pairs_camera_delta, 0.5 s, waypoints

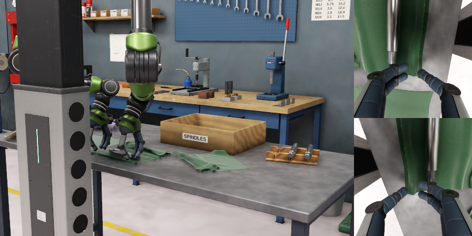R -170 137 1660, 3 98 21, 68 -17 72, 20, tips 0 -19 146, 12 18 146, -12 18 146. L -314 113 1791, 3 98 21, -68 18 -71, 20, tips 0 19 145, 12 -18 146, -12 -18 147. Base. Camera 458, 0 -99 -17

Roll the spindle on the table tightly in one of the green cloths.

R: position x=+3 y=+20 z=+3 rotation rx=-0.5 ry=-0.2 rz=+1.0 grip=+1 thumb thumb_x=+0 thumb_y=+0 thumb_z=+0 index index_x=+0 index_y=+0 index_z=+0 middle middle_x=+0 middle_y=+0 middle_z=+0 | L: position x=+1 y=+21 z=+4 rotation rx=-0.9 ry=-0.2 rz=+1.0 grip=+1 thumb thumb_x=+0 thumb_y=+0 thumb_z=+0 index index_x=+0 index_y=-1 index_z=+0 middle middle_x=+0 middle_y=+0 middle_z=+0 | base forward=+0 left=+0 turn_left=+0.0
